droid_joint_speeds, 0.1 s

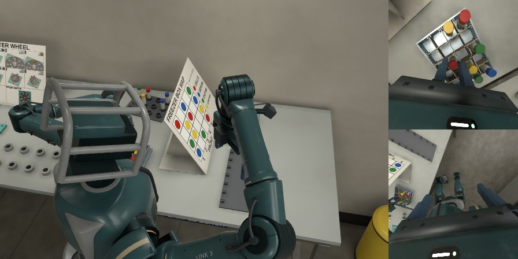R joints 134 33 -82 94 -47 116 -106, 328 -129 447, 0 0 -100, 0 -100 0, 110. L joints 97 126 -104 132 -86 84 -81, 191 431 74, 2 -21 -98, -100 -5 -1, 27. Torso joints 406. Base. Camera -34 -644 1122, 33 66 -68, 88 -47 -2

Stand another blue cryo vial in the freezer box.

[0.00, 0.00, 0.00, 0.01, 0.00, 0.00, 0.00, 0.00, 0.00, 0.01, 0.21, 0.03, 0.13, 0.16, 0.03, 0.76, 0.001, 0.000, 0.000, 0.00]
